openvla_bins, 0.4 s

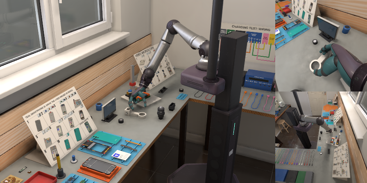R 8 98 2149, 21 95 -21, -97 22 4, 69, tips 15 5 125, 24 88 126, 6 89 125, -10 40 67, -21 40 59. Base. Camera 1053, -1 -91 -42

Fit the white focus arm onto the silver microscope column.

120 125 130 145 175 131 182 128 128 128 128 128 128 128 128 128 128 128 128 128 128 128 128 128 128
